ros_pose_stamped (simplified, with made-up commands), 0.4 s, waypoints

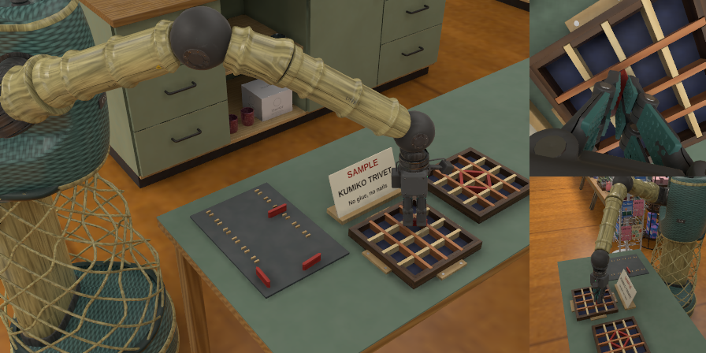R 988 -281 48, 12 -2 -99, -12 -99 0, 7. Base. Camera 747 -1398 982, -7 80 -59, 100 7 -3
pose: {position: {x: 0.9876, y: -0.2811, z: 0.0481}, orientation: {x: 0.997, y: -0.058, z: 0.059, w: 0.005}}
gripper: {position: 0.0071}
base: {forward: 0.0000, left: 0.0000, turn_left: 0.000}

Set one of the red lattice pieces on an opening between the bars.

pose: {position: {x: 0.9876, y: -0.2805, z: 0.0438}, orientation: {x: 0.998, y: -0.059, z: 0.016, w: 0.003}}
gripper: {position: 0.0000}
